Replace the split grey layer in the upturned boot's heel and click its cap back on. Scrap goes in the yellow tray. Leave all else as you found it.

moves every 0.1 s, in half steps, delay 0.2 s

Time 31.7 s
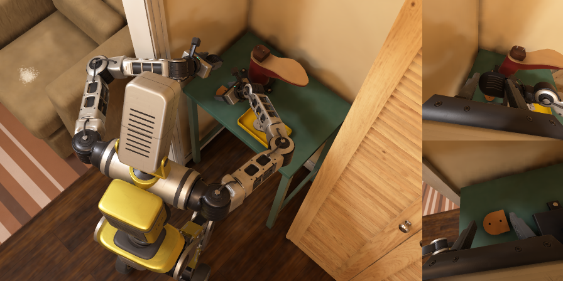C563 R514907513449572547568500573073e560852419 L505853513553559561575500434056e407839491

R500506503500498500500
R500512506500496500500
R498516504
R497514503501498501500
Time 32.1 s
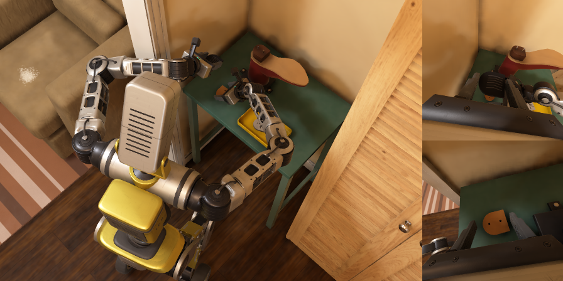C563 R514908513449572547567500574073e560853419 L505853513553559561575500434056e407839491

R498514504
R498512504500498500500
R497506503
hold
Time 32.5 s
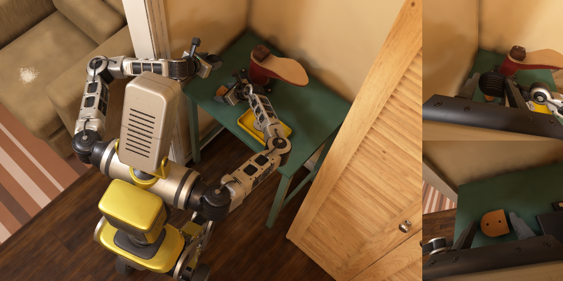C563 R514911514447571546566500575073e558855420 L505853513553559561575500434056e407839491

R500500500
R500500500500500500460
R500500500500500500460
R500500500500500500460
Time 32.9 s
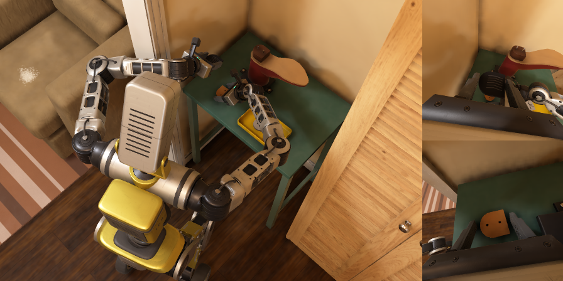C563 R514911515447571546566500575067e557856421 L505853513553559561575500434056e407839491

R500500500500500500490
R500500500500500500490
R500500500500500500490
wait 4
R500488500
R503474500500502500500
R514454498499512499500
R529438493497524497500
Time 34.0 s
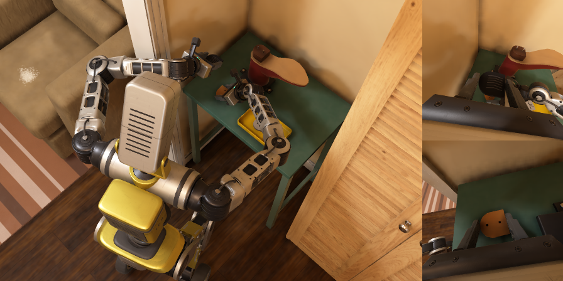C563 R513911515447571546566500575056e558855421 L505853513553559561575500434056e407839491

R545428490497536497500
R553424488495544497500
R555422486493548498500
R553420485493550498500
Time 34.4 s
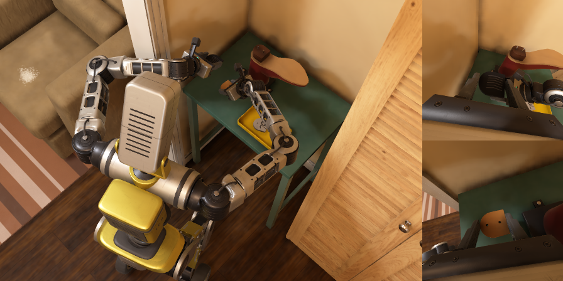C563 R520898513457573554578499563056e564844416 L505853513553559561575500434056e407839491

R552418486493550498500
R549418489494550500500
R542420490496552498500
R537422491496552498500
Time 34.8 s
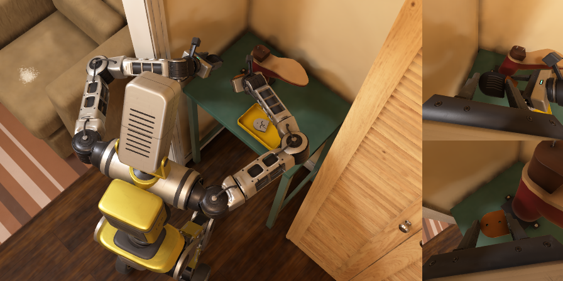C563 R530882510477576561594500535056e568827410 L505853513553559561575500434056e407839491

R530426498497550500500
R524434503500550500500
R514444509503550500500
R508454515504550499500
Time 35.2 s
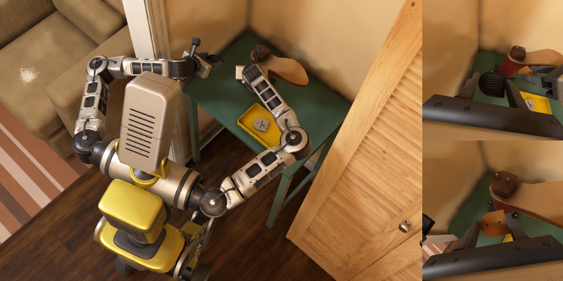C563 R540863508505578563600500492056e566815408 L505853513553559561575500434056e407839491

R501468523503550497500
R494480529506548498500
R487492533509544495500
R485500532507540493500
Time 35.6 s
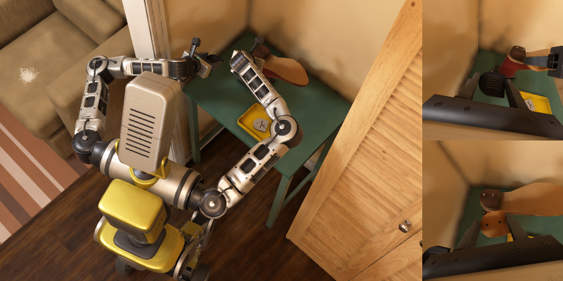C563 R542853511526576559591500459056e557808415 L505853513553559561575500434056e407839491

R489504523504528496500
R494504514503516497500
R497502505
R499500501501502499500
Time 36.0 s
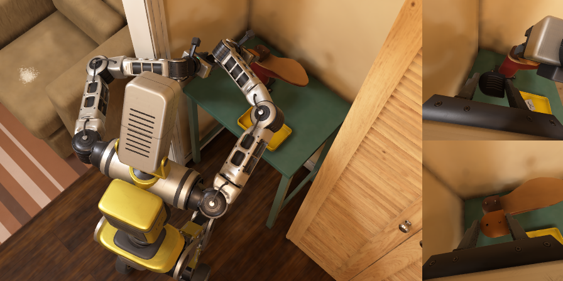C563 R539852518548572550572500431056e544807426 L505853513553559561576500434056e407839491

R500500500
hold
R501500501
R507500507
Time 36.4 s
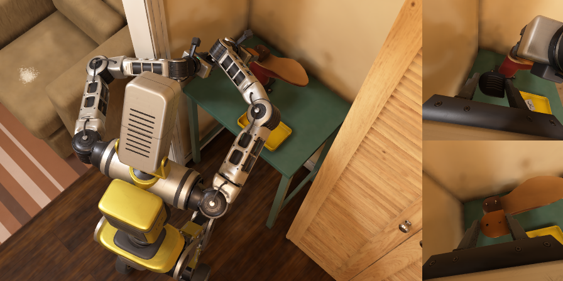C563 R539852519550571549570500428056e543807427 L505853513553559561575500434056e407839491

R517502517
R531504529
R541504541
R543504542500500500500
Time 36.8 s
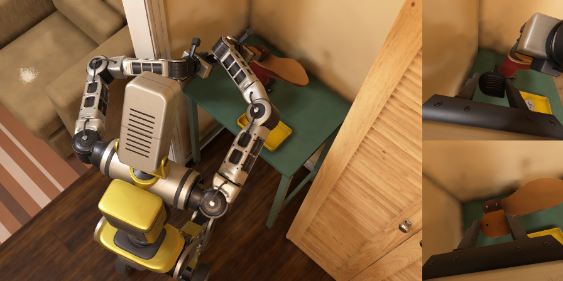C563 R542852521550572549570500429056e542809428 L505853513553559561575500434056e407839491

R537504539
R524512524
R509518510
R501518501
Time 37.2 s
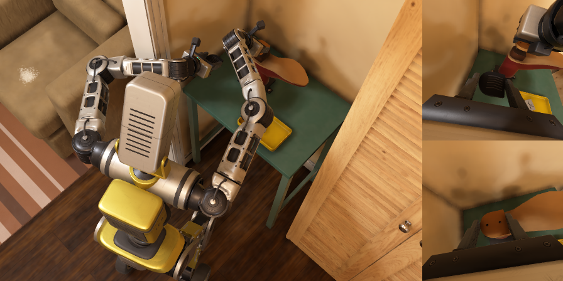C563 R551854530550572548570500428056e538814432 L505853513553559561575500434056e407839491

R500516500
R500514500
R500514500
R500514500
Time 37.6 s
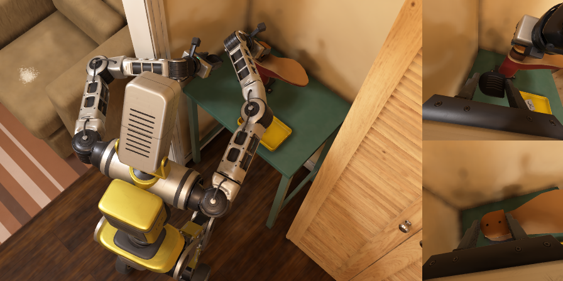C563 R551857531550572549570500429056e539816433 L505853513553559561575500434056e407839491

R500512500
hold
hold
hold
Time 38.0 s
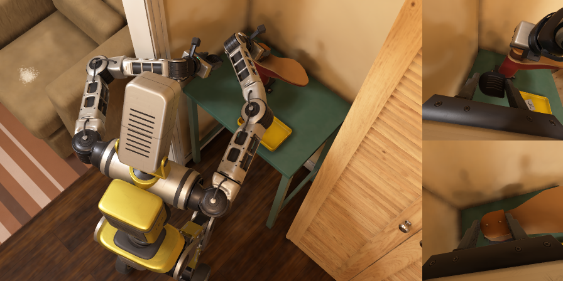C563 R551860531550571549570500428056e539818433 L505853513553559561575500434056e407839491

R501504499499500501517
hold
R500504500
hold
R499494499
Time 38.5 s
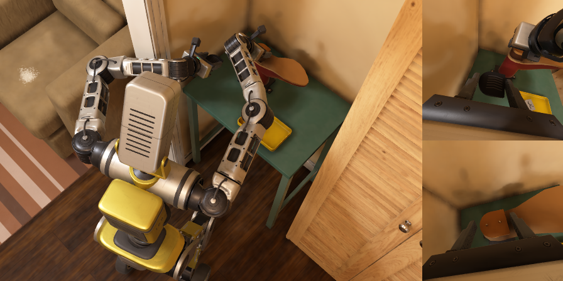C563 R551860531550572549570500428073e539818433 L505853513553559561575500434056e407839491

R500484500
R504466499 L506500500
R512446495 L515498502
R532436488 L537496505
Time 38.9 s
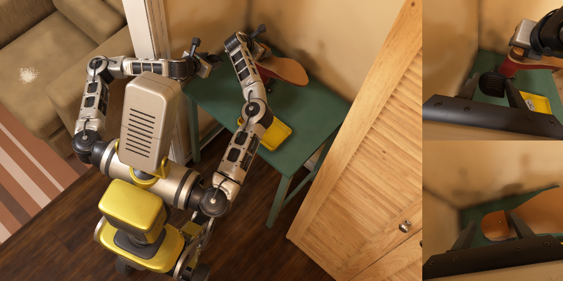C563 R551859531550572549570500428073e539817433 L505853513553559561575500434056e407839491

R555442478 L560496508501502499500
R574450472 L580496512503504497500
R577452469 L591492515503504497500
R573454470501498499500 L591492515501504499500
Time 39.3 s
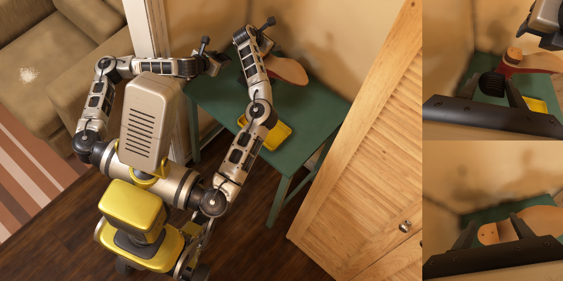C563 R560845527550572549570500428073e542812430 L516853515554559561575500434056e415839490

R567458473 L584494514501504499500
R552468480 L566496511
R533478486 L544496507501502499500
R517488493 L522496504
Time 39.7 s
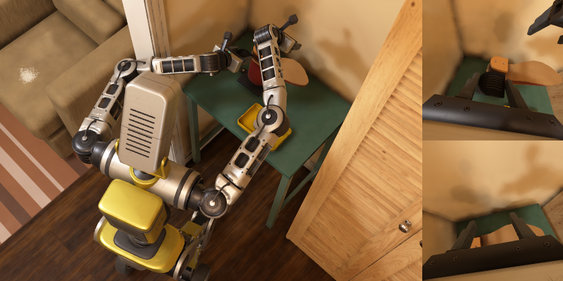C563 R576835521549571550571500429073e550809423 L535851518556558560573500432056e432837486

L510498502
hold
hold
hold
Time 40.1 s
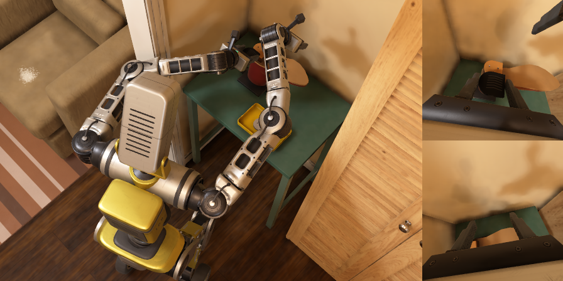C563 R579833519549571550571500429073e551808421 L539851519557557560573500431056e438836483

L507502507
L515502516
L528500529
L539500538
L541502541
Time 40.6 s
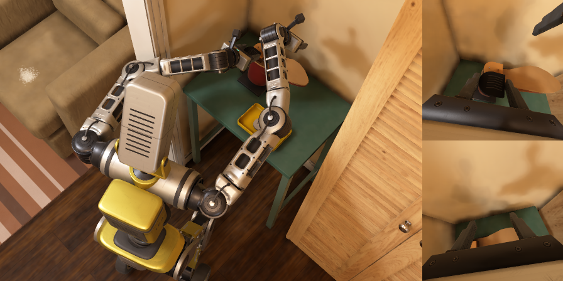C563 R579833519550571550571500429073e551808421 L541851520556557560573500431056e440836483

L537504536
L523512523
L509518508
L501520504
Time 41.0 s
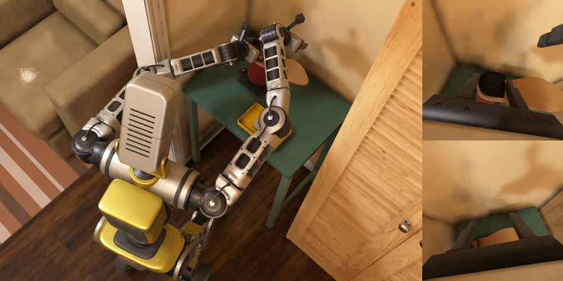C563 R579833519550571550571500429073e551808421 L549852529556558559573500431056e451834476

L501516501
L500516500
L499516499
L500518500
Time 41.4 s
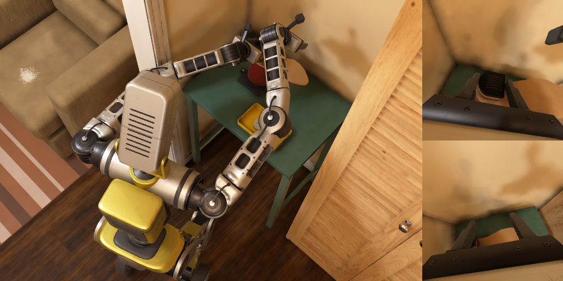C563 R579833519550571550571500429073e551808421 L551856530557557560573500431056e452836475

L500522500
L500514500
L500506500
L500500500
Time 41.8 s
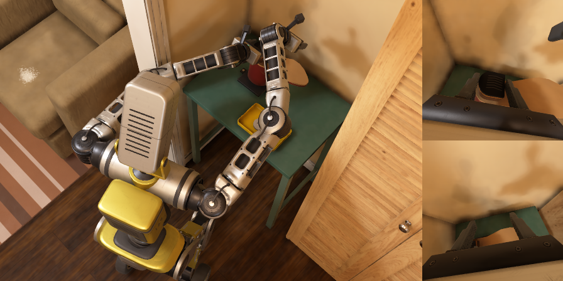C563 R579833519550571550571500429073e551808421 L550857530557556560573500431056e451837475

L500496500
hold
hold
hold
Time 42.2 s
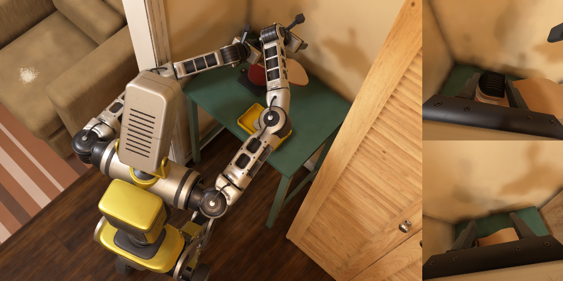C563 R579833519550571550571500429073e551808421 L551857530557557560573500431056e452836475

L499496499500500500517
hold
hold
hold
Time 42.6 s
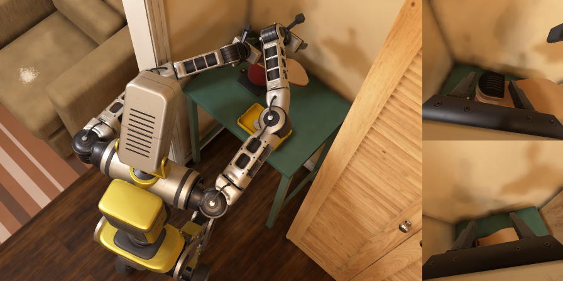C563 R579833519550571550571500429073e551808421 L551856530557557560573500431073e452836475

L499496499
L497488497
L491472490
L481456479
L467450465
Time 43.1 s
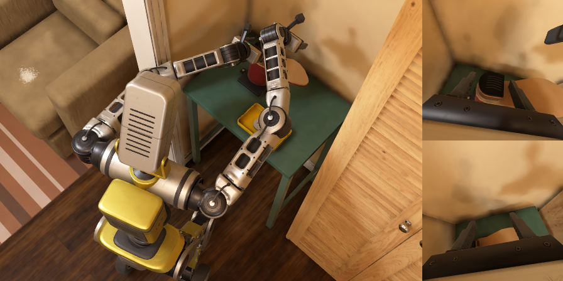C563 R579833519550571550571500429073e551808421 L550855530557557560573500431073e451835475

L455456452
L448464447
L451468450
L463478461
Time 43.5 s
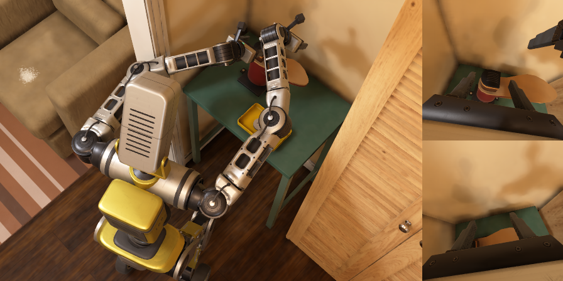C563 R579833519550571550571500429073e551808421 L545846524557557560573500431073e443832481

L476488473
L488494487
L496496496
L499500499
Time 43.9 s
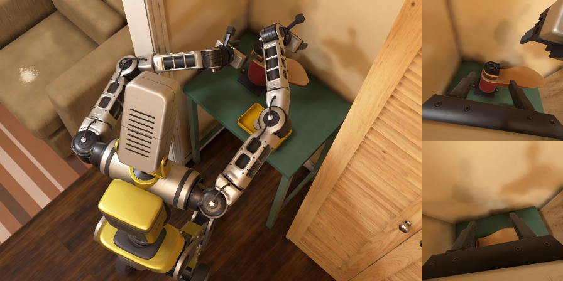C563 R579833519550571550571500429073e551808421 L535840513557557560573500431073e435830484

hold
hold
hold
hold
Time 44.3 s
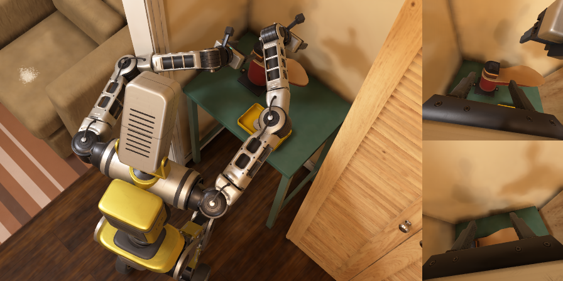C563 R579833519550571550571500429073e551808421 L534839513557557560573500431073e434830485

hold
hold
hold
hold
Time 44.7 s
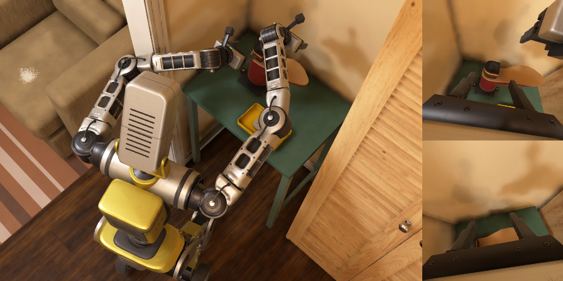C563 R579833519550571550571500429073e551808421 L534839513557557560573500431073e434830485

hold
hold
hold
hold
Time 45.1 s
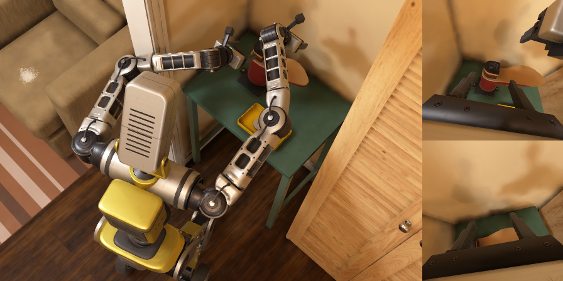C563 R579833519550571550571500429073e551808421 L534839513557557560573500431073e434830485

done
